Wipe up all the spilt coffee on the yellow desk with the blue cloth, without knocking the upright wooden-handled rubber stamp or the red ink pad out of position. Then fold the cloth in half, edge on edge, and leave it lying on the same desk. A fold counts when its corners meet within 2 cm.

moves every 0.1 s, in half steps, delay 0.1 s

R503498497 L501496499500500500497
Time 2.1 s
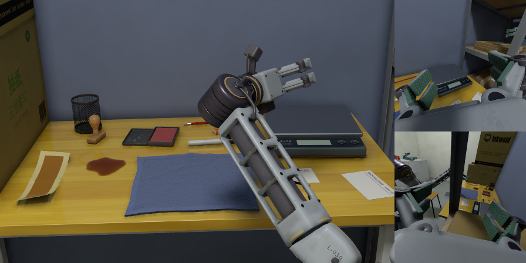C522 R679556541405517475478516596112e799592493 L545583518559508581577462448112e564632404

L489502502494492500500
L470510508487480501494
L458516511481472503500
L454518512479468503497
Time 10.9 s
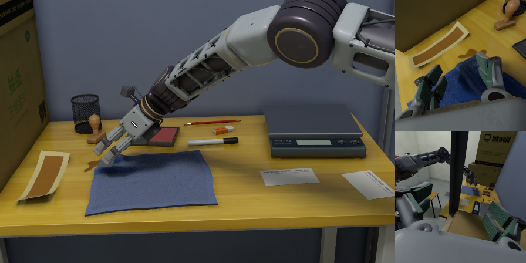C522 R679556541405517475478516596112e799592493 L447629538432570523533502594074e544542456

L503494497
L502496496
L500494494
L499490493
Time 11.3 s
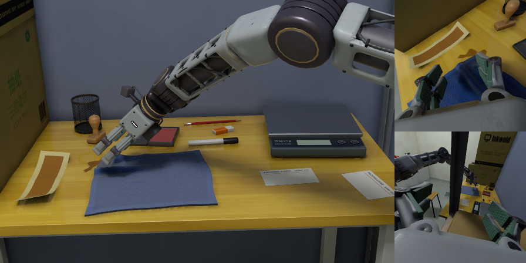C522 R679556541405517475478516596112e799592492 L447629538432570523533502594074e544542456

L498488491
L495488488501498501500
L492486485
L491484484500498503500
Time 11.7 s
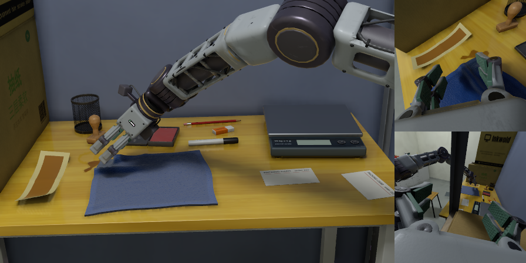C522 R679556541405517475478516596112e799592492 L445628537431569523532501595074e544541455

L491482481
L490482480501496501500e492506488
L488480478501496501500e491508484
L486480475
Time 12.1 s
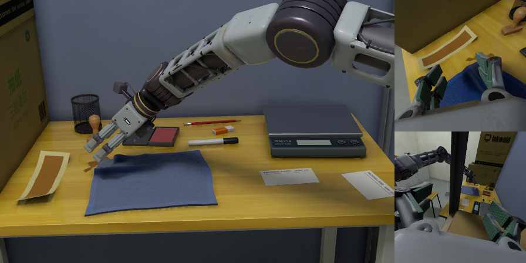C522 R679556541405517475478516596112e799592492 L443625533430568521531501595074e543541452

L484480474500496503500
L483480472
L484480471501496501500e492506483
L486482470501496501500e490510480
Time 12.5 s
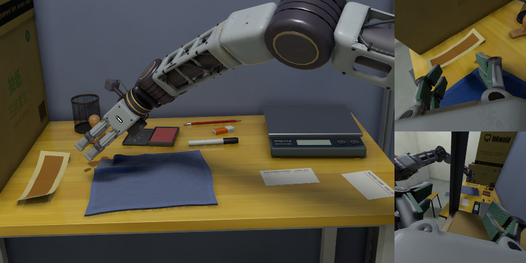C522 R679556541405517475478516596112e799592492 L439622529429568520529502596074e542540448

L485484468500496503500e491510481
L485484468499496501500e492510483
L485484468500496500500e492510483
L486488467500496500500e492510483
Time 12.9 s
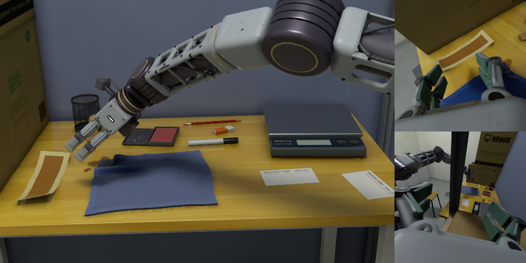C522 R679556541405517475478516596112e799592492 L435619522428567518526502597074e540541443

L487492465501494501500e492512480
L489492467e491514478
L490496468500496500500e492516480
L492496470500496500500e492516483
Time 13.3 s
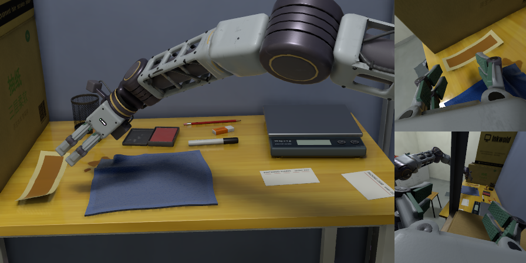C522 R679556541405517475478516596112e799592492 L432619516427567516523501597074e538543437

L493500471500496500500e492520483
L496502474499496499500e492524483
L497504476e492524483
L498506477500498500500e492524483
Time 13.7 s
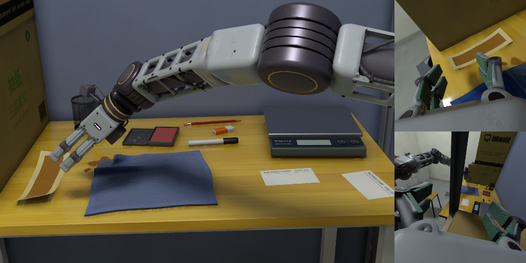C522 R679556541405517475478516596112e799592492 L429620510428568513520502598074e537546432

L501508480501498499500e492526483
L503510486500498497500e494528487
L505510490e493530490
L506512492499500499500e495532488
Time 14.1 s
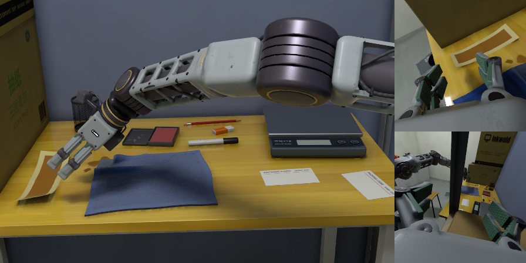C522 R679556541405517475478516596112e799592492 L429622507428569513519501598074e535550428

L510512496e495530491
L511512501500500497500e495534494
L511510503e496534496
L512510508500502497500e496534498
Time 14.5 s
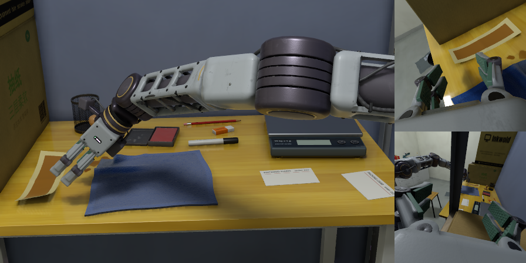C522 R679556541405517475478516596112e799592492 L430626506429570512519501598074e534555426

L515510511e496534501
L516510515500502500500e497534503
L518510516500504500500e497532503
L517506519
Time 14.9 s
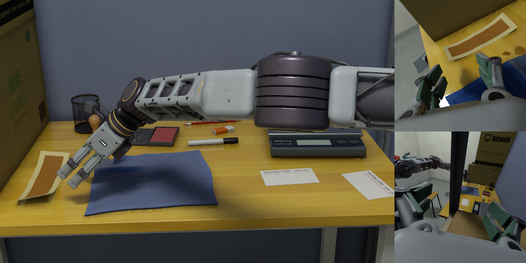C522 R679556541405517475478516596112e799592492 L433629509431571513520501598074e534560425

L517502522501502499500
L519504524501504499500
L519500526500504500500
L520498528500504500500
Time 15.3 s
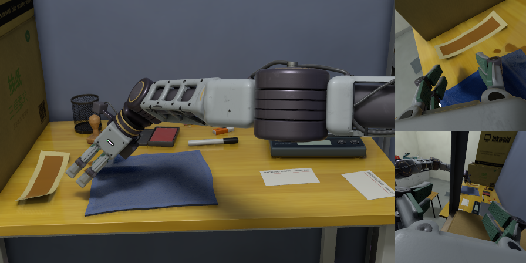C522 R679556541405517475478516596112e799592492 L436631515432571515523501597074e534564426

L520498528500504500500
L520494528500504500500
L520494528501504501500
L519490526501504501500
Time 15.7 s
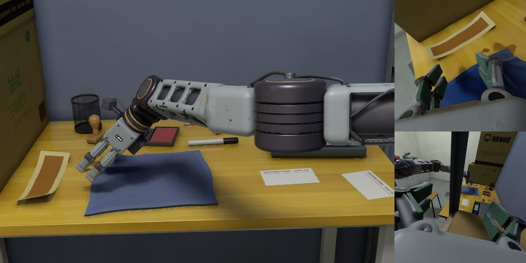C522 R679556541405517475478516596112e799592492 L441631522432572517526501597074e534568429

L519490526501504501500e501518516
L517488528501504501500e502514517
L517488528501504501500
L517490525501504501500
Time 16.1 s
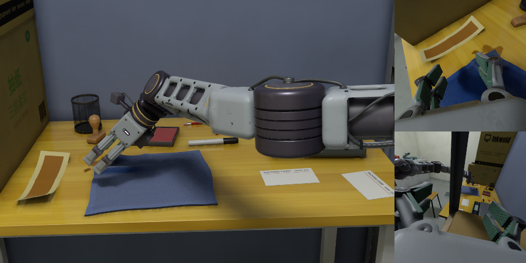C522 R679556541405517475478516596112e799591492 L444630529432571520529501596074e534571431

L516488521501504501500
L515486519
L513488518500502500500
L512488516501504501500e501508513
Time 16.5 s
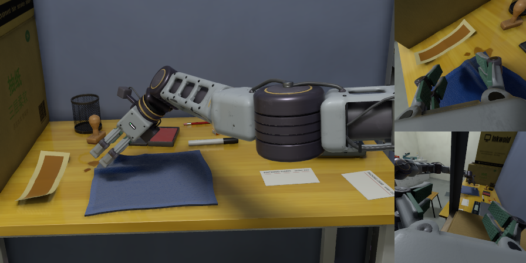C522 R679556541405517475478516596112e799591492 L447628534432570522531500595074e534573433

L509488513e501504513
L509488510e501506516
L508490509
L507492507500502500500
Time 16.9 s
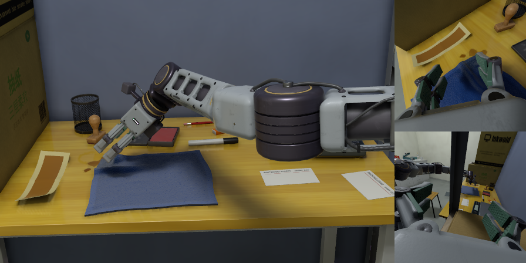C522 R679556541405517475478516596112e799592492 L449627537432570523532500595074e535573435

L506494503
hold
L503494497501500501500
hold
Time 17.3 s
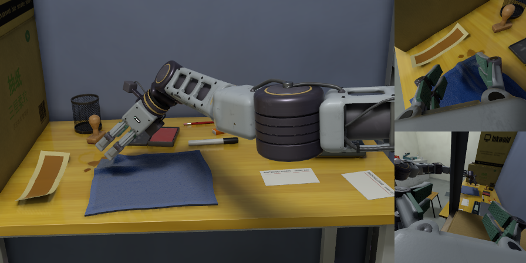C522 R679556541405517475478516596112e799592492 L449626539433570524533500594074e535574435

hold
L497500500500500500488
L477520502503500506500
L457540504504500513486
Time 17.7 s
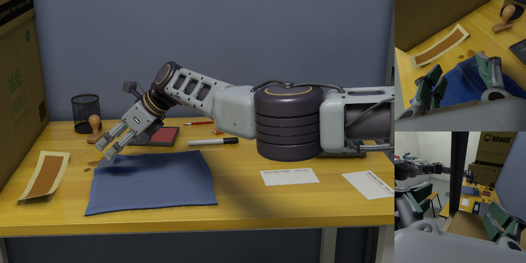C522 R679556541405517475478516596112e799592492 L449627539432570524533500594074e535574436

L459550502502500511500
L476546500503500506500
L490540498503500506500
L497536497
